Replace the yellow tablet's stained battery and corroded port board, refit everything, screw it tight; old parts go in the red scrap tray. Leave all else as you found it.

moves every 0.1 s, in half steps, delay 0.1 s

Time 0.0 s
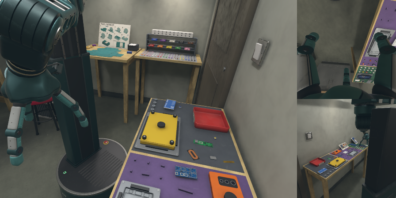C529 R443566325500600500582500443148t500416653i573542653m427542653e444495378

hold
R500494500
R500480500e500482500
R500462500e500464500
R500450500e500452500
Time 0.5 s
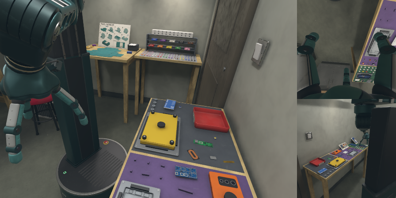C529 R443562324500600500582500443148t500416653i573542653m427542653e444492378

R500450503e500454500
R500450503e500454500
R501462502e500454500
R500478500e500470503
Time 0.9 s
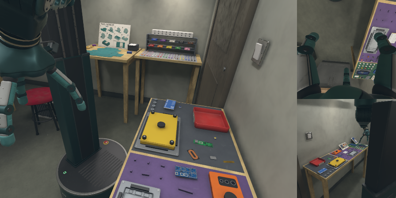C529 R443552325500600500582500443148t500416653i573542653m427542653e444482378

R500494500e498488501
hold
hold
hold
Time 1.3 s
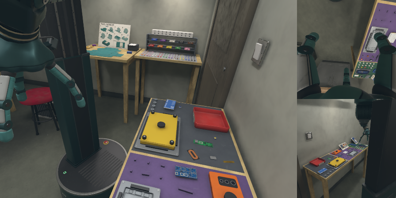C529 R443551325500600500582500443148t500416653i573542653m427542653e444480378

hold
B500500498
B500500492
B500500483
B500500474
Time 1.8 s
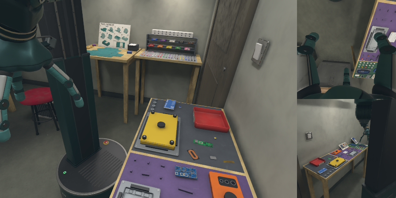C529 R439551324500600500580500440148t500416653i573542653m427542653e442480377

R497500500 B500500466
B500500458
R497500500 B500500451
B500500444
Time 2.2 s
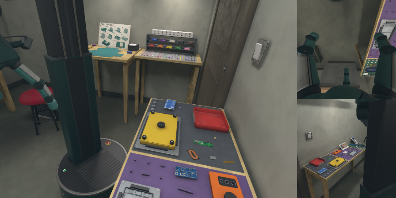C529 R420551321500600500572500431148t500416653i573542653m427542653e431480374

R497498500 B500500438
B500500432
B500500427
B500500423
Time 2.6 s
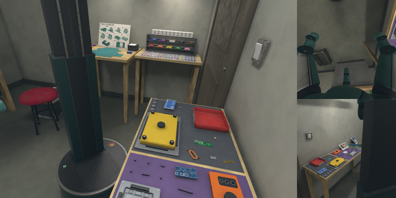C529 R394551322500600500559500419148t500416653i573542653m427542653e412480371

B500500419
B500500416
B500500414
B500500414
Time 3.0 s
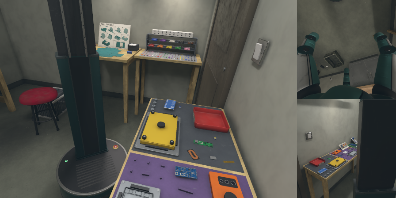C529 R354551331500600500535500406148t500416653i573542653m427542653e388480374

R499500502 B500500414
B500500414
B500500415
B500500418
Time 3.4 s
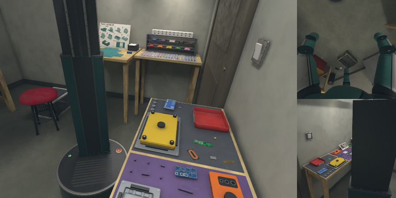C529 R321551350500600500511500401148t500416653i573542653m427542653e364480382

B500500421
B500500425
B500500430
R502500498 B500500436
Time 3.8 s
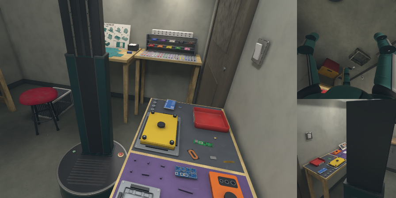C529 R300551369500600500492500400148t500416653i573542653m427542653e346480394

B500500442
B500500448
B500500456
B500500464
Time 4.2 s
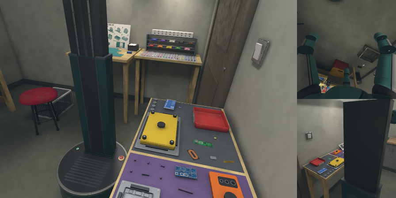C529 R284551388500600500475500403148t500416653i573542653m427542653e335480405

B500500472
R501498498 B500500479
B500500488
R503500497 B502500496
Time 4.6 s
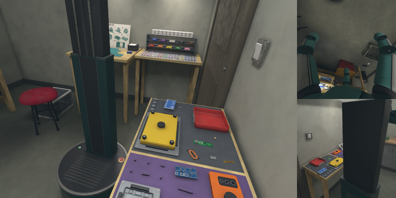C529 R280551395500600500470500405148t500416653i573542653m427542653e331480410

B510500500
R501500497 B523500501
B538500501
B549500500
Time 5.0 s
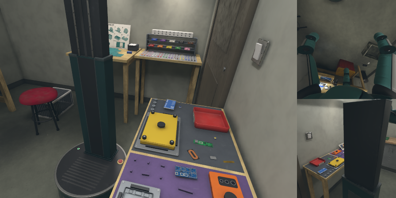C529 R279550388500600499470499405148t500416653i573542653m427542653e329480402

B558500500
B563500500
B565500500
B562500500
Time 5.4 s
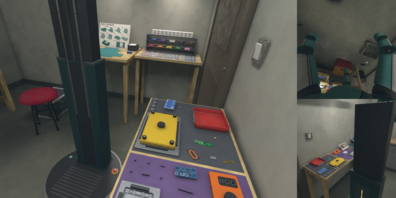C529 R270551361500600500470500405148t500416653i573542653m427542653e321480377

B557500500
B548500500
B537500500
B524500500
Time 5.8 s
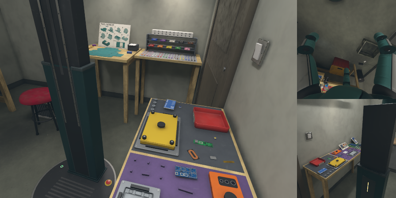C529 R264551340500600501470501405148t500416653i573542653m427542653e315480358

B511500500
B502500503
B499500509
B499500517
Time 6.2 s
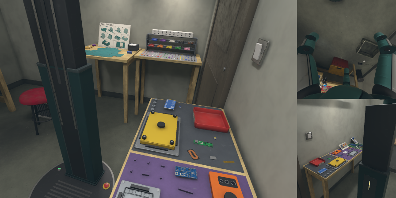C529 R265551338500600500472500404148t500416653i573542653m427542653e315480354

B500500525
B500500532
R502502491 B500500538
B500500544
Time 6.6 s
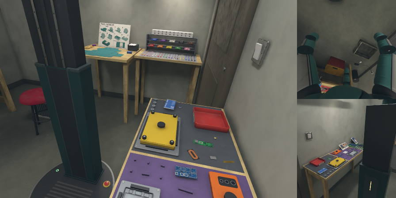C529 R271551327500600500480500402148t500416653i573542653m427542653e320480348

B500500550
B500500556
B500500561
B500500566
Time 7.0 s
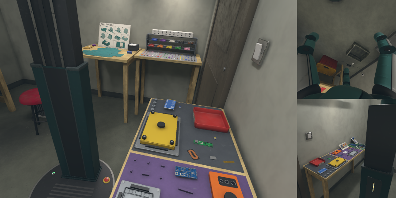C529 R287551310500600500495500400148t500416653i573542653m427542653e332480337

B500500571
R502500498 B500500575
B500500578
B500500581
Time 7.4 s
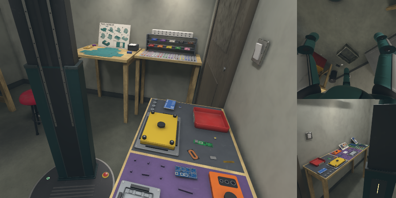C529 R312551289500600500517500401148t500416653i573542653m427542653e351480326

B500500584
B500500586
B500500588
B500500589
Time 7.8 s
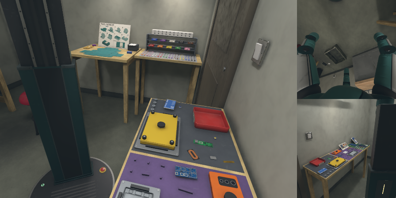C529 R346551273500600500540500409148t500416653i573542653m427542653e374480318

B500500589
B500500588
B500500587
B500500586
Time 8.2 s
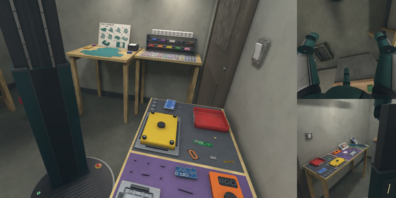C529 R384551266500600500562500422148t500416653i573542653m427542653e399480317

B500500584
B500500581
B500500578
B500500574
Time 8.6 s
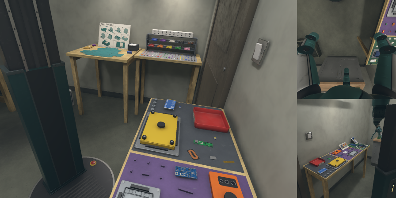C529 R424551269500600500581500441148t500416653i573542653m427542653e423480321

B500500570
B500500565
B500500560
B500500554
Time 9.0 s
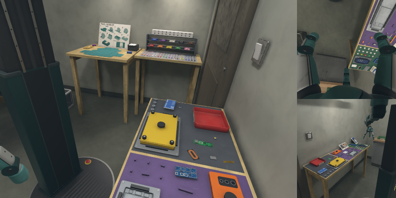C529 R448551276500600500589500455148t500416653i573542653m427542653e440480329

R497500499 B500500548
B500500543
B500500536
B500500529
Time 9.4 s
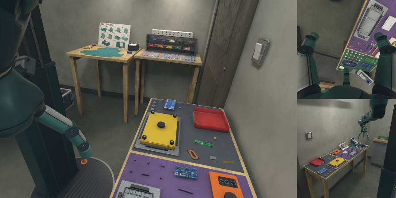C529 R465551284500600500594500467148t500416653i573542653m427542653e451480336

B500500522
B500500516
R497500499 B500500509
hold
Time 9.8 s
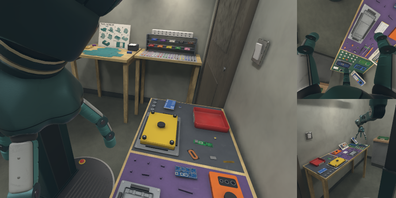C529 R471551288500600500596500472148t500416653i573542653m427542653e455480339

hold
hold
hold
hold
hold
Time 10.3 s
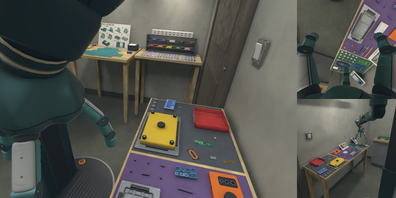C529 R471551288500600500596500472148t500416653i573542653m427542653e455480339

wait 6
R502500501500498500500
R512506505501494498500
R529518512502484493500e511522509
R550530520503474491500e515536523
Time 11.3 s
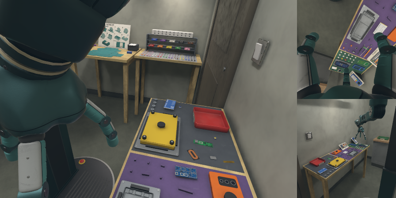C529 R474553289502600501597498477148t500416653i573542653m427542653e456482339

R568540532504462486500e522548531
R585550545505450484500
R593558559507438481500
R599564577506428479500
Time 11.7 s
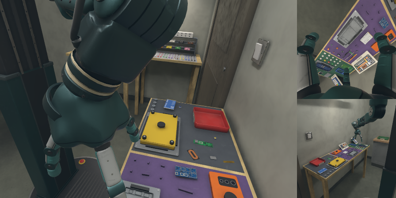C529 R490563298511599508599488511148t500416653i573542653m427542653e461492347

R599568591506420479500
R593568606504412480500
R582566619503406482500
R568564628502402485500
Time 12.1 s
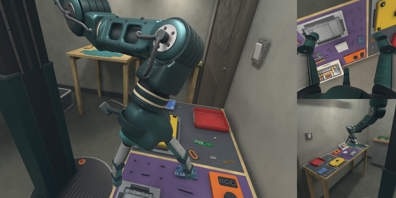C529 R510577320516597521571474565148t500416653i573542653m427542653e464511364

R552560630498400486500
R535554629493400490500
R519546626489402491500
R508538615485406492500
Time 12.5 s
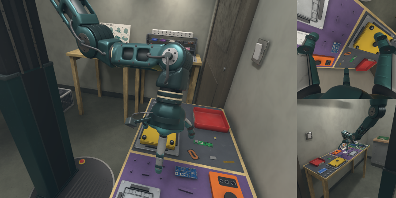C529 R518589350504597524500476597148t500416653i573542653m427542653e459528383

R498530603483412493500
R494520590481420493500
R488512579481428493500
R486508565482438495500
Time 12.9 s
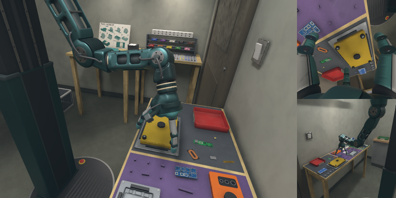C529 R516593366499599512451489587148t500416653i573542653m427542653e447539397

R488504550484450495500
R490500536486462496500
R491498526491472497500
R496498516495484497500
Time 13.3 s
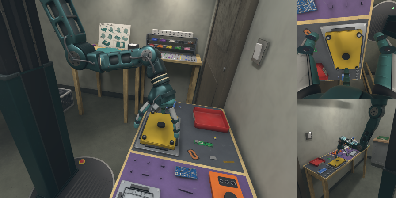C529 R514593375500600501427499569148t500416653i573542653m427542653e438543403

hold
hold
hold
R500500500500500500500t500505500i496498500m504498500
Rt500511500i491495500m509495500
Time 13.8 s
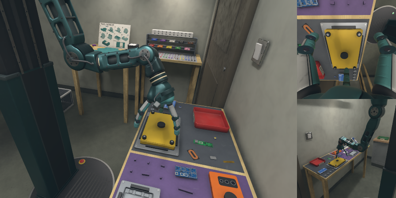C529 R514593375500600500426500567148t500417653i572541653m428541653e438543404

Rt500511500i490494500m510494500
Rt500509500i491495500m509495500
Rt500506500i491495500m509495500
Rt500505500i491495500m509495500
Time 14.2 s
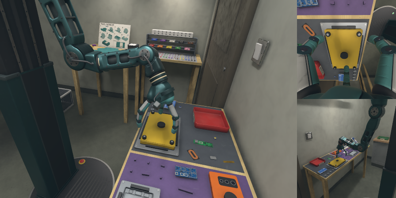C529 R514593375500600500426500567121t500430653i559534653m441534653e437543404

Rt500505500i491495500m509495500
Rt500507500i491495500m509495500
Rt500508500i490495500m510494500
Rt500508500i490494500m510494500
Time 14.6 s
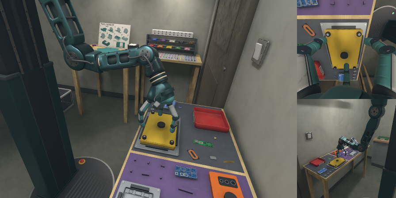C529 R514593375500600500426500567098t500439653i548528653m452528653e437543404

Rt500508499i490494499m510494499
Rt500508500i490494494m510494494
Rt500508500i490494489m510494489
Rt500509500i489494485m511494485
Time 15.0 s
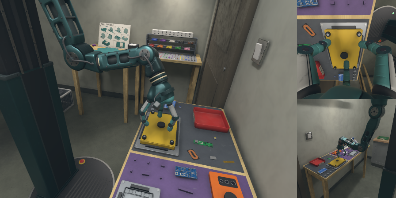C529 R514593375500600500426500567067t500450653i533519645m468519645e437543404

Rt500512494i490494490m510494490
Rt500512490i490494495m509495495
Rt500511486i491495498m509495498
Rt500511489i495497499m505497499
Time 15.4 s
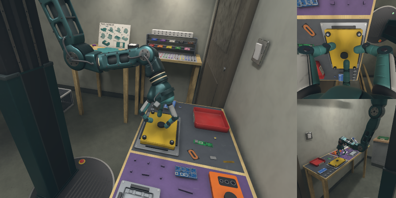C529 R514593375500600500426500567041t500464642i522513637m478513637e437543404

Rt500509494i496498500m504498500
Rt500507498i498499500m502499500
Rt500505500
Rt500505500
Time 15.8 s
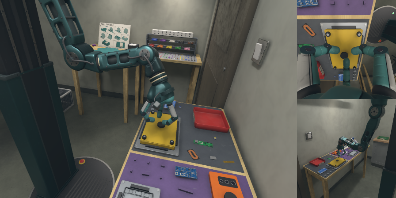C529 R514593375500600500426500567029t500474637i519511637m481511637e437543404

Rt500503500
Rt500503498i497498498m503498498
Rt500501500i499500500m501500500
Rt500501500
Ri501501501m499501501
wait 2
R499500496 B500500502
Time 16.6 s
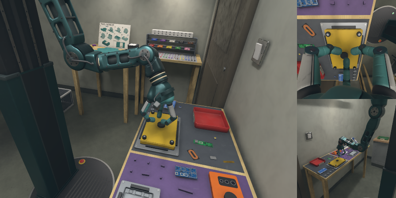C529 R514593375500600500426500567026t500478636i518510637m482510636e437543404

R502500491500502500500 B498500506
R505500490 B496500511
R507500489500502500500 B494500514
R505498490 B494500514
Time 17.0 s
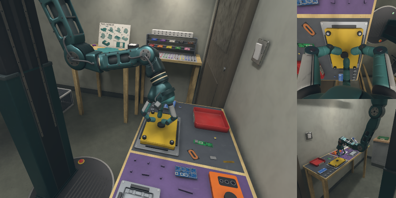C529 R515593377500600500425500566026t500478636i518510637m482510636e438543405

R503498489500502500500 B496500510
R501500487500504500500
R498502484500504500500
R498502484
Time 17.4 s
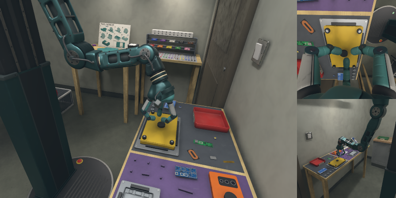C529 R515593377500600500425500566026t500478636i518510637m482510636e438543405

R497500488500502500500
hold
hold
hold
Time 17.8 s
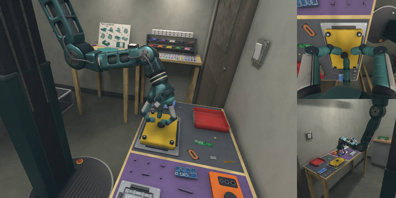C529 R514593375500600500425500567026t500478636i518510637m482510636e438543404

hold
hold
R495504497500506500500
R490508494500512500500
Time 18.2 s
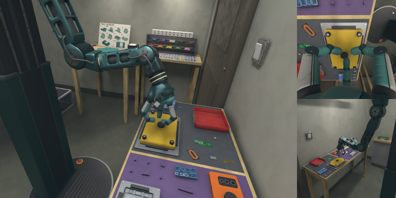C529 R514593375500600500426500568026t500478636i518510637m482510636e437543404

R482516492500522500500
R477520489500530500500
R472524487500534500500
R471526485500536500500
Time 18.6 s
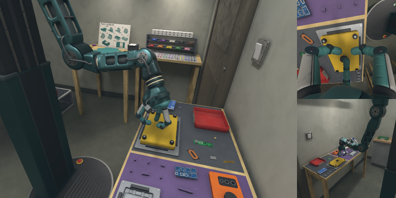C529 R509598373500600500444500583026t500478636i518510637m482510636e435543405

R469526485500536500500
R472526487498536500500
R476534488498532500500
R482544492500524502500
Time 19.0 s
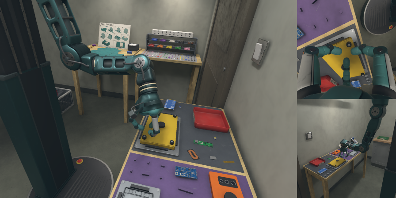C529 R504603370501600500463500593026t500478636i518510637m482510636e434544405

R488542495500514500500
R495532497500512500500
R500518500500542500500
R502506501500580500500
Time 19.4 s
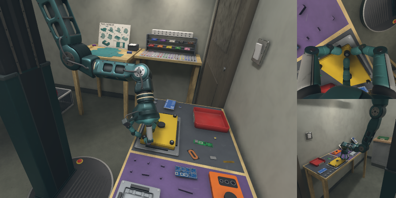C529 R502610369500600500480500598026t500478636i518510637m482510636e435543405

R502500501500602500500
R502500500500606500500
R502500500500606500500
R502498500500604502500
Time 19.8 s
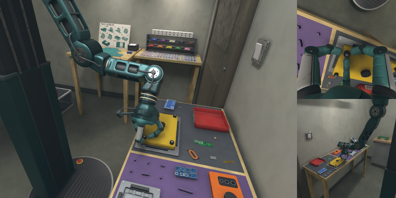C529 R502610370501600500560500580026t500478636i518510637m482510636e449538401

R500498498500606502500
R500498498500606500500
R500500498500606500500
R502498500500604500500
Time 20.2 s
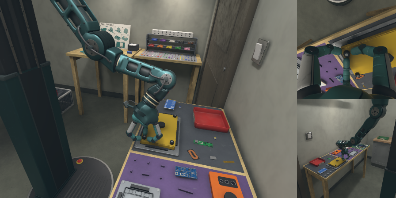C529 R502610370501600500596499526026t500478636i518510637m482511636e461529394

R500498500500604502500
R500500498500598500500
R500500498500564500500
hold
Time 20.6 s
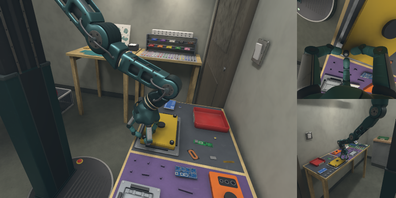C529 R502610369500600499592500462026t500478636i518510637m482511636e465523387

R500498500502504500500
hold
hold
Rt500503500i497499500m502499500
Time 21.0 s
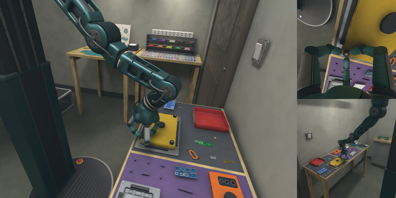C529 R502610370500600500592500461026t500478636i518510637m482511636e465523387

Rt500505500i496497500m504497500
Rt500505500
Rt500504500i495497500m504497500
Rt500504500i496497500m504497500
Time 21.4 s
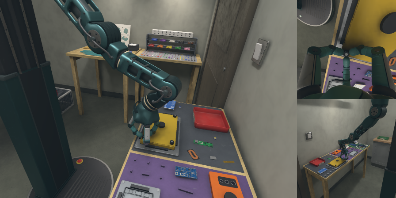C529 R502610370500600500592500461015t500484636i513508637m487508637e465523387

Rt500499500i499500500m504497500
Rm505497500
Rt500503498i495497496m504498497
Rt500509495i487493491m510494491
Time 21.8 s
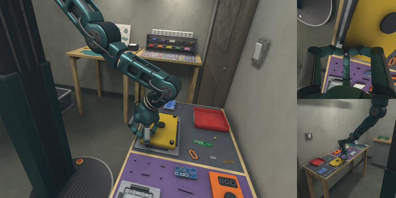C529 R502610369500600500592500461013t500483636i513508637m489506637e465523387

Rt500512493i484491488m513492488
R500500500500492500500
R500500500500454500500t500510494
R500500500498412500500
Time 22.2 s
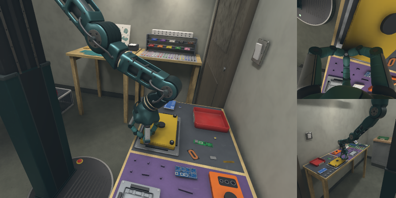C529 R502610369500600500596500473010t500485636i512507636m490506636e465523388

R500500500498390500500
R500500500500386500500t500511492i483491486m514492487
R500500500500384500500t500513491i482490485m516491486
R498500500500384498500t500514490i480489483m518490484
